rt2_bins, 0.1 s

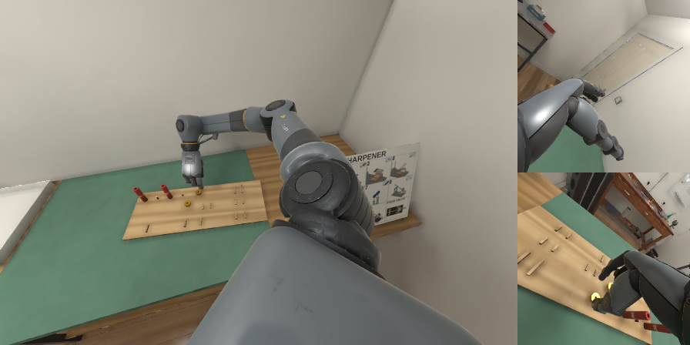R 541 -311 934, 10 -4 -99, -58 81 -9, 23, tips 17 19 124, 26 73 125, 6 44 75, -13 40 66. L 486 277 1347, 75 -67 -2, -66 -74 11, 96, tips 17 13 122, 29 -106 123, 6 -107 125, -18 -107 121. Base. Head -57 48. Camera 94 -66 1478, 37 -56 -74, -83 -55 0

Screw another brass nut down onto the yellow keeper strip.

0 133 132 122 131 135 122 194 128 128 128 128 128 128 128 128 128 128 128 128 128 128 128 128 128 128 0 128 128 128 128 128 128 128 128 128 128 128 128 128 128 128 128 128
